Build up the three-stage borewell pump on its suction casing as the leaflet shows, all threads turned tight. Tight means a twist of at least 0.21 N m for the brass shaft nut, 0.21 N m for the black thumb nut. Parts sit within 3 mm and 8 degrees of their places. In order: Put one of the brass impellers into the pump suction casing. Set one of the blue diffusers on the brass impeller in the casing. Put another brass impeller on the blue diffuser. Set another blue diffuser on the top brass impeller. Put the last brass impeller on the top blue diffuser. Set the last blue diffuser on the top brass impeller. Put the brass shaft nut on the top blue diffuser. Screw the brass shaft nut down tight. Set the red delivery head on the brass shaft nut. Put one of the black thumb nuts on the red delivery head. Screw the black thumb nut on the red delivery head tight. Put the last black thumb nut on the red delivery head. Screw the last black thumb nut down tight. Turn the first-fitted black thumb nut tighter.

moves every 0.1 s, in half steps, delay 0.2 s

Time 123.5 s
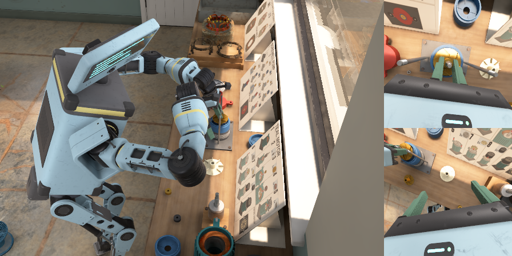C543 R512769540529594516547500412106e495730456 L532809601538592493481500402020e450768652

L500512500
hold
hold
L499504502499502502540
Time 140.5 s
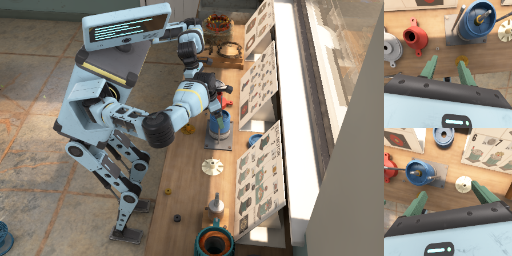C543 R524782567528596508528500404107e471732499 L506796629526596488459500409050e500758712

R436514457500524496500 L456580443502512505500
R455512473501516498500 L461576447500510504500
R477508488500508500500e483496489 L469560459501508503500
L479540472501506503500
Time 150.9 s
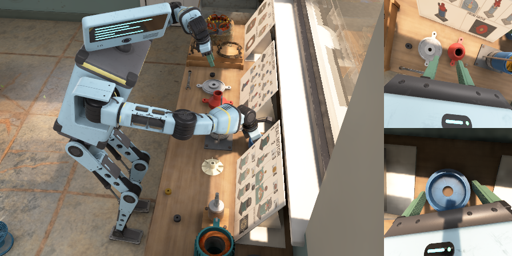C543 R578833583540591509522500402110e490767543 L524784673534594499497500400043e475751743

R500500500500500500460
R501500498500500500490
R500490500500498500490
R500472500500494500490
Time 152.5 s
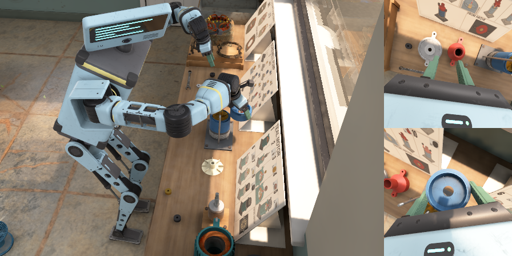C543 R552791594534591523556500417096e486742521 L524784673534594499497500400043e475751743

R424468532502480501500e490476487
R441516523502486501500
R462548515502492501500
R483548506
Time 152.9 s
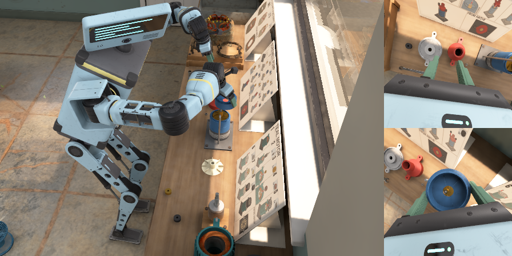C543 R536783600531591527567499426096e483736517 L523784673534594499497500400043e475751743

R495528502500498500500
hold
hold
R500494500
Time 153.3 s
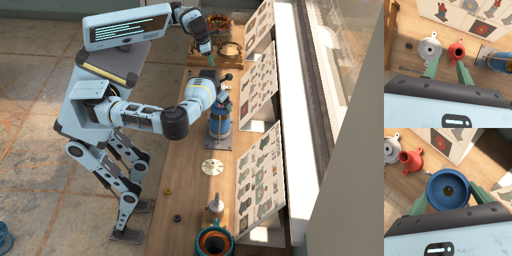C543 R532792602529591528569500428096e484740516 L524784673534594499497500400043e475751743

hold
R500502500
R502514501502500501500
R502522501
R502526501
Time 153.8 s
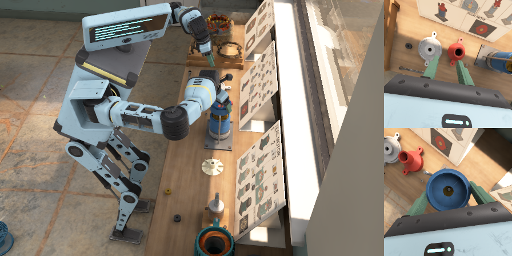C543 R532792602529591528569500428096e484741516 L524784673534594499497500400043e475751743

R499524502
R497518501
R498514499
R498512499
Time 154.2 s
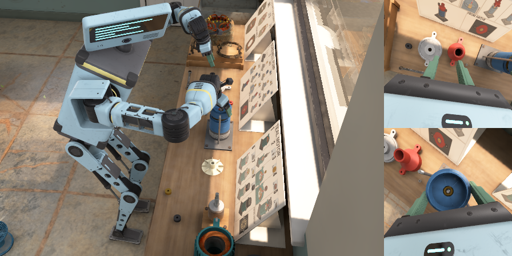C543 R533798602529591528569501428096e484744517 L524784673534594499497500400043e475751743

R498512499
R498512499
R500508500
R500502500
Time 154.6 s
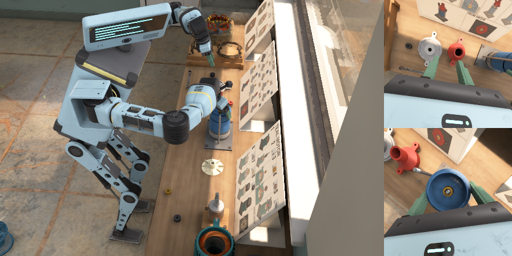C543 R533802602529591528569501428096e484746517 L524784673534594499497500400043e475751743

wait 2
R500502500502500501511
hold
R500500500
R500498500
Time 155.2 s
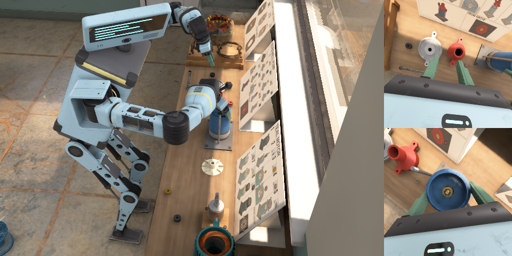C543 R533803602530591528569500428096e484747517 L523784673534594499497500400043e475751743

R500494500
R500486500499502502500
R500462500498504504500e501472507
R498436495496506505500e498454506
R485426474493508508500
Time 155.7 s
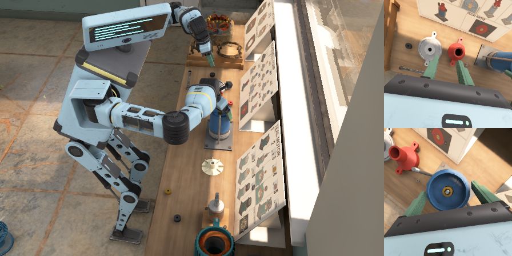C543 R533802602529591528569500427107e484746517 L524784673534594499497500400043e475751743

R469432449492512510500
R451468424492512510500
R441502411492510510500
R437520405494510510500
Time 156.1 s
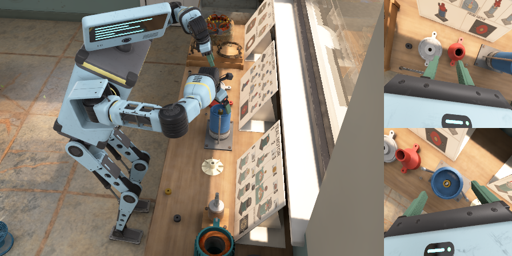C543 R529787596526594522564500423107e482736514 L524784674534594499497500400043e475751743

R437522405494510510500e446506426
R437524405494510510500e439502428
R436526407494508510500
R436528407492508510500
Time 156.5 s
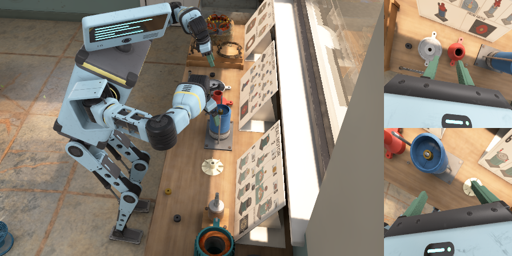C543 R516789577521596516557501418107e471736498 L524784673534594499497500400043e475751743

R436532407492510510500
R438534408494510509500
R439538411494510510500
R440544413494510510500e417524453
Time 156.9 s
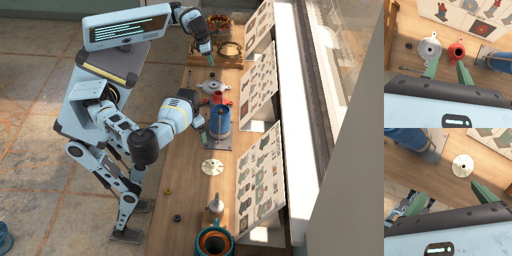C543 R503795557516598510552500414107e456739484 L524784673534594499497500400043e475751743

R442548414494510510500e413522460 Le500494500
R441550416495510511500e414524467
R443554416496508509500
R446562422496508509500
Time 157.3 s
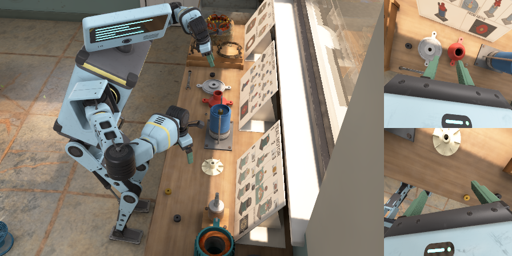C543 R490805537509599505545500411107e438745473 L524784673534594499497500400043e475751743

R451558428494510509500
R461550443494508509500
R475534462496504505500
R488518482
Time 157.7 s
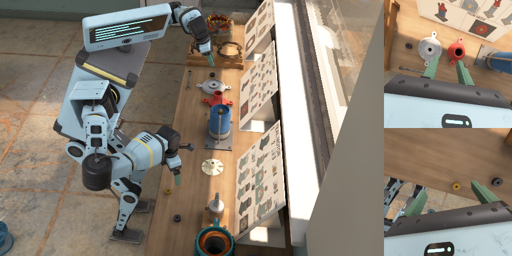C543 R478818520503600502539501408107e420751468 L523784673534594499497500400043e475751743

R496506494499502502500
hold
hold
R502516496500498500460
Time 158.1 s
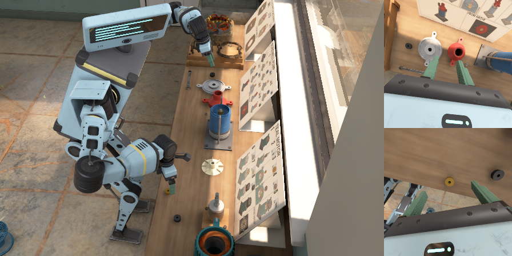C543 R474822515500600501537501407107e415753468 L524784673534594499497500400043e475751743

R502534494498494499460
R502544496498496499460
R499546497500498500467
R498542499
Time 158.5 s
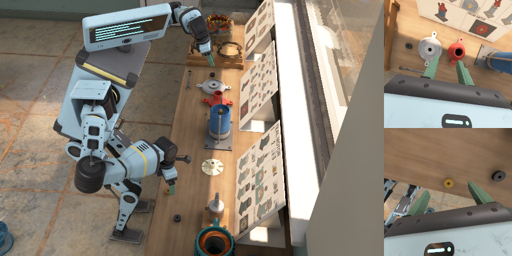C543 R474826514500600500538500408086e416753468 L523784673534594499497500400043e475751743

R500536500
R500520500
hold
R500500500
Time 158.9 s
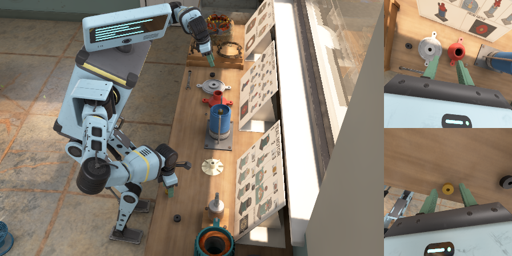C543 R475835514500600500539500408053e418755468 L524784673534594499497500400043e475751743

hold
R500500500500500500460
R500500500500500500460
R500500500500500500460
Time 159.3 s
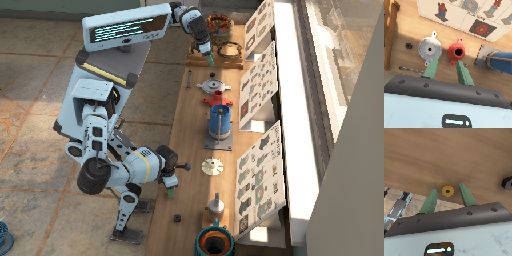C543 R474836514500600500539500408053e418755468 L524784673534594499497500400043e475751743

R500500500500500500467
hold
hold
R500496500500498500500
R502480501500490500500
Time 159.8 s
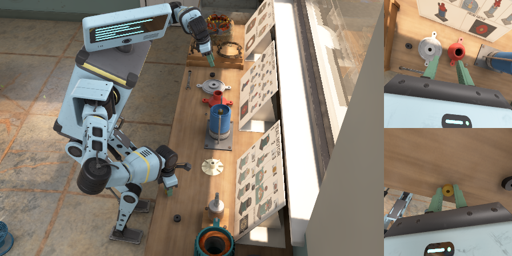C543 R474836514500600500539500408026e418755468 L524784673534594499497500400043e475751743

R504458506501480498500e496486500
R513442531501468498500e519478501
R526434558500456500500e555478507
R536434577499450502500
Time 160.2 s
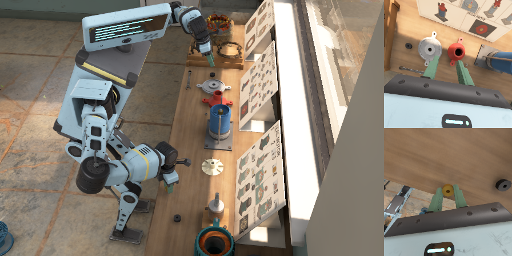C543 R475830515501600500548500412026e417754468 L524784673534594499497500400043e475751743

R539436585500450500500
R539440585500450500500
R539442585500450500500
R539442585500450500500e593464547
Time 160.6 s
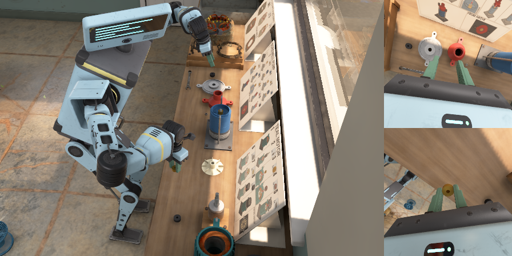C543 R483816532500600500577500436026e433749471 L524784673534594499497500400043e475751743

R539440585503450499500e586460554
R541440584503452499500e580462558
R543444585501450498500e578466564
R548448584501450498500e575470571
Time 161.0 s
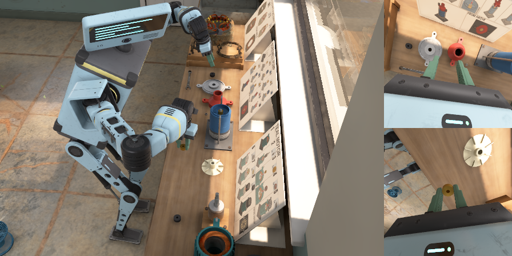C543 R491802550500600500595500469026e453742481 L524784673534594499497500400043e475751743

R552450584500450500500e569474574
R559454582500448500500e563476578
R564462582501446498500
R572468579501448498500
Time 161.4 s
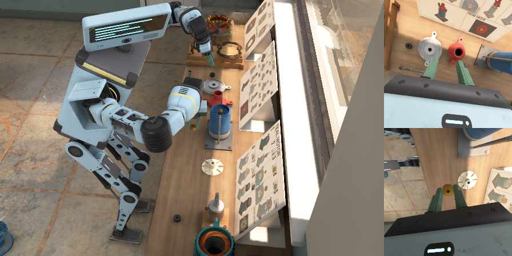C543 R502791569500600500600500507026e469735496 L524784673534594499497500400043e475751743

R576480574501448498500
R584488571501448498500
R589496567501450498500
R588508560501450498500
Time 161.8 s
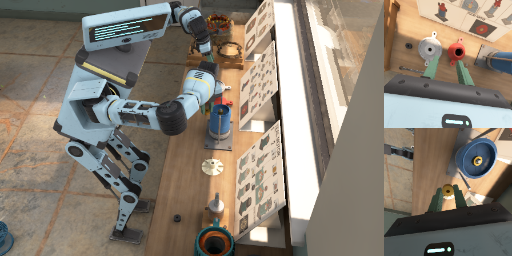C543 R517785586500600500589500545026e481733515 L524784673534594499497500400043e475751743

R578520551501450498500
R550532531501460498500
R520540510502472496500
R503528497500486496500
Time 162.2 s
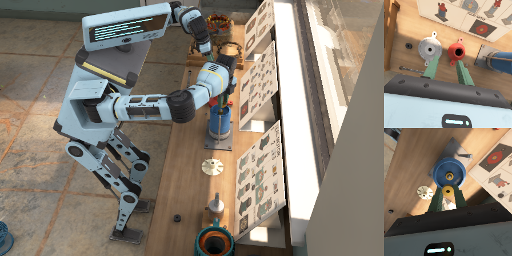C543 R534787598499600500567501574026e489736534 L524784674534594499497500400043e475751743

R499510497
R500500500500500500500
hold
hold
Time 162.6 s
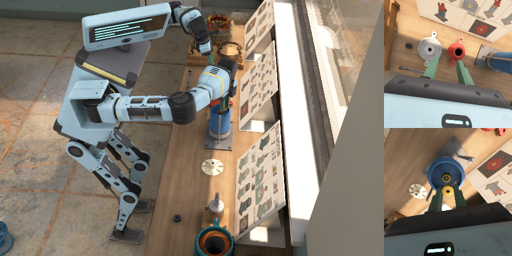C543 R535792599501600500560499580026e490740536 L524784673534594499497500400043e475751743

R491500505
R485502511497500501500
R482504512
R485506511
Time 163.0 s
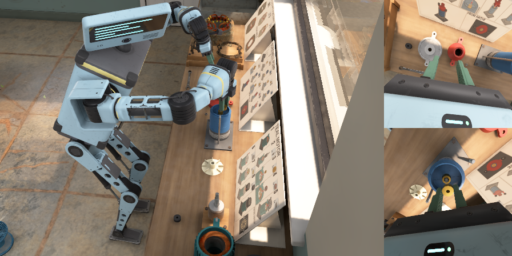C543 R534792599500600500560500580026e490740536 L524784673534594499497500400043e475751743

R491508505
R497510501
R500512500
R500512500500504500500
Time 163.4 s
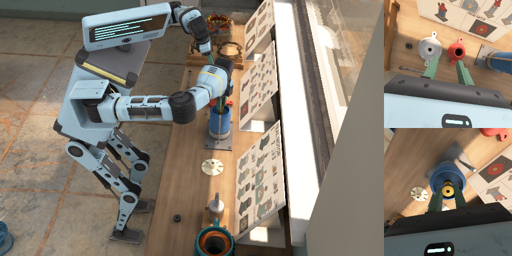C543 R532793601500600499560501580026e490740537 L524784673534594499497500400043e475751743

R499508502500528500500
R500504500500556500500e499490502
R500504500500584500500
R500504500499602502500
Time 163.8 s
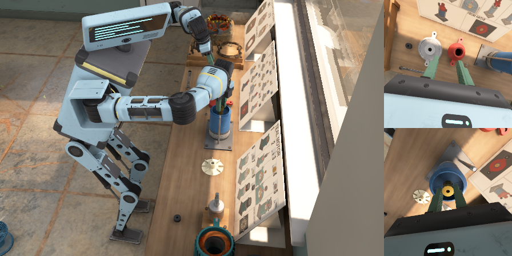C543 R532795601500600499570501571026e490741537 L523784673534594499497500400043e475751743

R500504500499610502500
R500504500500612500500
R500504500500612500500
R500504500499612502500e500490504
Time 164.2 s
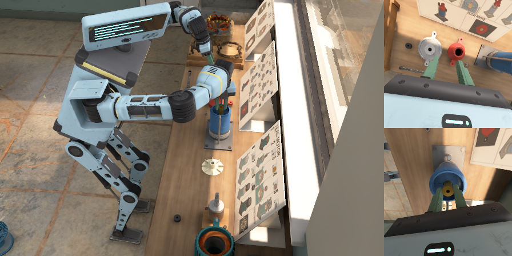C543 R532795601500600499600500504026e490739537 L523784673534594499497500400043e475751743

R500504500499612502500
R500504500499612502500
R500504500499612502500
R500504500499612502500
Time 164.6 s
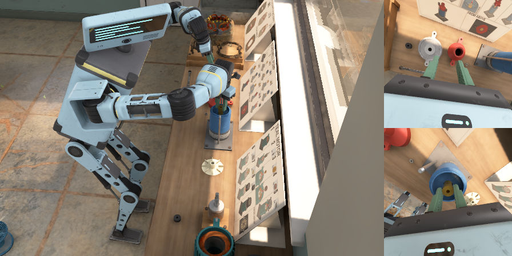C543 R532795601500600499571499429026e490737537 L523784673534594499497500400043e475751743

R500504500499610502500e498484506
R500504500499610502500
R500504500499612502500
R500504500499612502500
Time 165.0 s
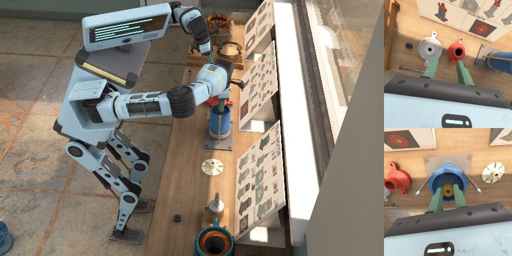C543 R532795601500600499496499400026e489734538 L523784673534594499497500400043e475751743

R500504500497612501500
R500504500497610501500
R500504500499610502500e497482507
R500504500499612502500
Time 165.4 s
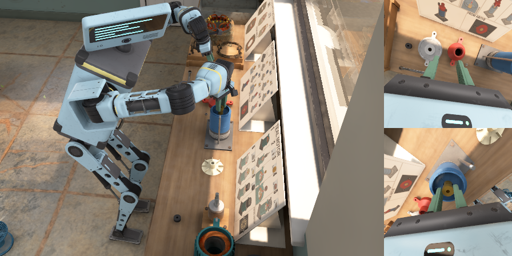C543 R532795601500600499423500436026e489731539 L523784673534594499497500400043e475751743

R500504500499612502500
R500504500499602502500
R500504500499564502500
R500504500499524502500
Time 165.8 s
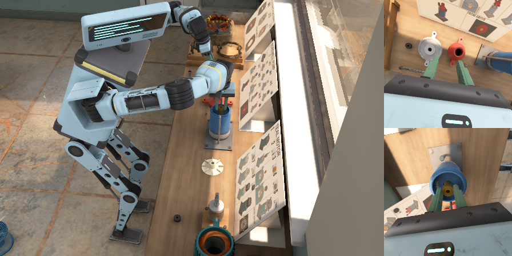C543 R532795601501600499401501512026e488727540 L523784673534594499497500400043e475750743

hold
hold
R500500500500500500500
hold
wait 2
